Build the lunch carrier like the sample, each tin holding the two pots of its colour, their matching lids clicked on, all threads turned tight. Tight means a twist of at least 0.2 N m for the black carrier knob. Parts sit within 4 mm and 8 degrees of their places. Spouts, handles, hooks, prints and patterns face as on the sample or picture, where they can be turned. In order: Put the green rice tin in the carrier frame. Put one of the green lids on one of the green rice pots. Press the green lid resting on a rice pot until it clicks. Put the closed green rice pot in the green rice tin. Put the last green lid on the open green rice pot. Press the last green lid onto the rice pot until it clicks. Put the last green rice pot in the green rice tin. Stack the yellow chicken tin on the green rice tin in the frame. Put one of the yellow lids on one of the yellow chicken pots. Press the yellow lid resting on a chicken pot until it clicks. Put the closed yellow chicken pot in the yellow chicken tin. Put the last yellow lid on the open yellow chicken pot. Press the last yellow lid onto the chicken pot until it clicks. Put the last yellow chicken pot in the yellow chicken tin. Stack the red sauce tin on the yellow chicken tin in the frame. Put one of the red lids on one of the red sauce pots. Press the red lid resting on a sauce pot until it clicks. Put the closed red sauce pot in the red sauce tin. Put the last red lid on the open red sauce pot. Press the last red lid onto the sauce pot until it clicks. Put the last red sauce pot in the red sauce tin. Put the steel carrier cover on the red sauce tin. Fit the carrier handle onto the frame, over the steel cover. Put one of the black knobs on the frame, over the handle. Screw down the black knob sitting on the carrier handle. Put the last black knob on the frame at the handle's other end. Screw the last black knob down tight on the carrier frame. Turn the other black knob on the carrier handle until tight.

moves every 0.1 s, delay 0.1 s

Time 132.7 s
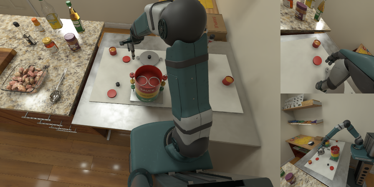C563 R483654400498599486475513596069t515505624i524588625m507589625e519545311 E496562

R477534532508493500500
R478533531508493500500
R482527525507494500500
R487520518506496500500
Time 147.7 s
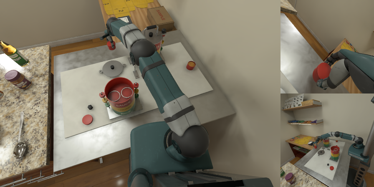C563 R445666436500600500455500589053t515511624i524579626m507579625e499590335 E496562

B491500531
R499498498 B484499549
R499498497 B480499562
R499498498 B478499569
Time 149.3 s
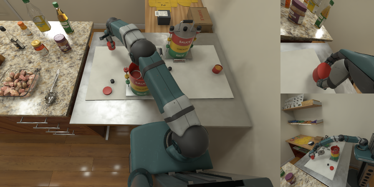C563 R445666435500600500455500589053t515511624i524579626m507579625e500590335 E496562

R508492491
R516484481500501500500
R524474472
R528471467500502500500
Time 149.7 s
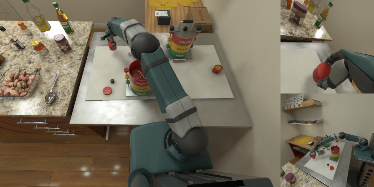C563 R449662430500600500456499590053t515511624i524579626m507579625e501582333 E496562

R530469466499502500500
R530468466499502500500
R530467466499502500500
R530468465499502500500
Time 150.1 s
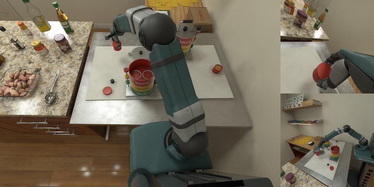C563 R460649417499600501458499591053t515511624i524579626m507579625e508559322 E496562

R530469464499502499500
R531470464499502499500
R531471464499502499500
R532473463500502499500
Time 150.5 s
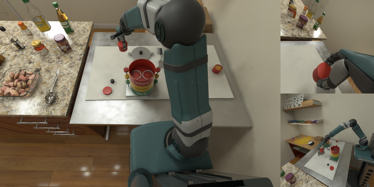C563 R472637402499600501461499592053t515511624i524579626m507579625e517543307 E496562

R532475462500502499500
R533477461500503500500
R533480461499503500500
R534484460499503499500
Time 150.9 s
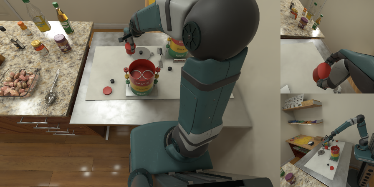C563 R485627386499600502464498593053t515511624i524579626m507579625e526532290 E496562

R534488458500503499500
R535491458500503499500
R534496458500504499500t502513499m499494499
R533502460500504499500
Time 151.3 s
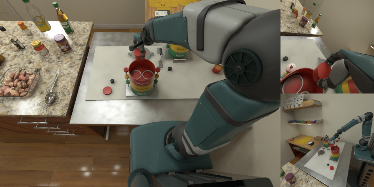C563 R498623368500600503468497595053t515511624i524579626m507579625e534527270 E496562

R526508468499504499500
R519510478499503499500
R510508490
hold
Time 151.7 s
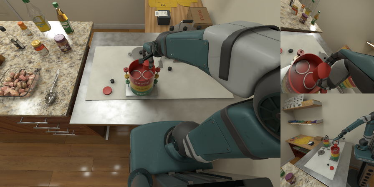C563 R507626356501600503472498596053t516511625i524579626m506579625e538527256 E496562

hold
R501500500t500513499i500494499
hold
hold
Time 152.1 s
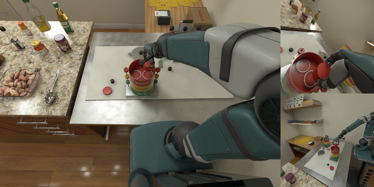C563 R508626356501600502472498596053t516511625i524579625m506579625e538527256 E496562

hold
R500512500
R500525500
R500535500
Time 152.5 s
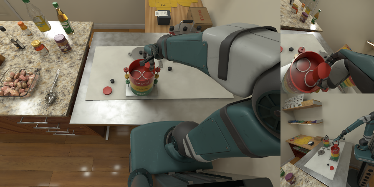C563 R508629356501600502472498596053t516511625i524579625m506579625e538527257 E496562

R500535500
R500528499t499513499m501494499
R500518499
R500508500
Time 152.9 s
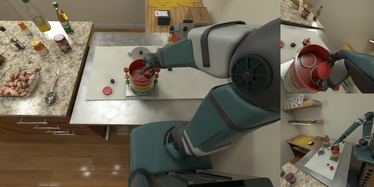C563 R508642356501600502472498596053t515511624i524579625m506579626e535527267 E496562

R501502500
hold
hold
hold
Rt501509499i499496499m500495499
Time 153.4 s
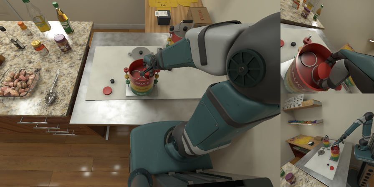C563 R508643356501600502472498596053t514511624i524579625m507579626e535527269 E496562

R500499500t500503500i500499500m500498500
Rt500499500i500501500m500501500
R500497500t500497500i500503500m500503500
R500487500t500495500i500505500m500505500
R499477500t500495500i500507500m500507500
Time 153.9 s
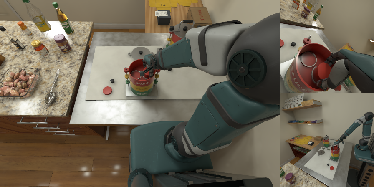C563 R508643356501600502472498596057t515509624i524581625m507581626e535527269 E496562

R494475500500499501500t500499500i500505500m500505499
R486480500499498501500t501499500i500504500m500504499
R470485501498495502500
R456488500498492502500
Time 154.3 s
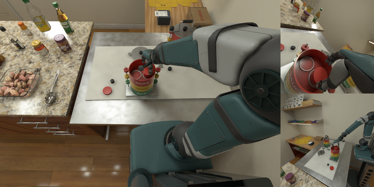C563 R506634356500600502471498596067t515505624i524587625m507588625e537527263 E496562

R448493498498491503500
R445498497498490503500
R444505495498490502500
R444512494499489501500
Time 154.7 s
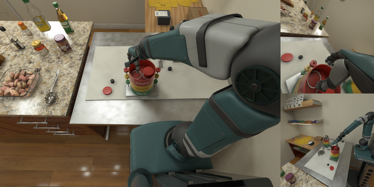C563 R487631356497600499460500592069t515505624i524588625m507589625e534527267 E496562

R446519492499489501500
R448525491500489500500
R452532490500489500500
R456537490501489500500
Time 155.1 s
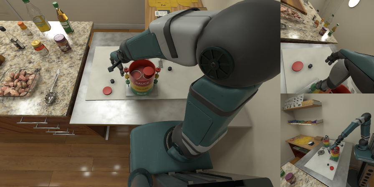C563 R466637354497600497446501584069t515505624i524588625m507589625e526529277 E496562

R461541490502490500500
R465544491502490500500
R471548492502491499500
R477549493501493499500
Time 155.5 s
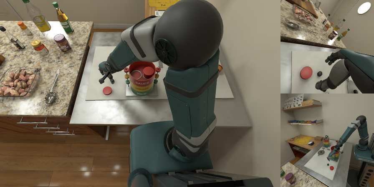C563 R450653351499600498434501575069t515505624i524588625m507589625e512535289 E496562

R485542495501496500500
R492531497501498501500
R497517498
hold
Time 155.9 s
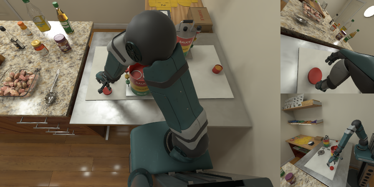C563 R443670349500600500429500571069t515505624i524588625m507589625e501544297 E496562

hold
hold
hold
R500510500
